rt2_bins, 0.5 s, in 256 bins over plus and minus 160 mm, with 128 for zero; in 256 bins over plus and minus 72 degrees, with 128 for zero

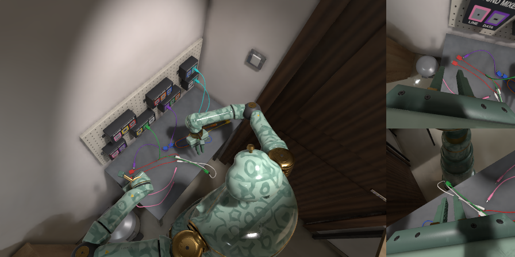R 351 -127 940, -50 6 -87, 12 99 0, 15. L 426 257 992, 49 8 -87, 17 -99 1, 30. Base. Camera 103 288 2103, 29 -36 -89, -63 -77 11

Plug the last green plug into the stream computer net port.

0 114 151 81 128 128 176 221 128 128 128 128 128 128 186 128 128 128
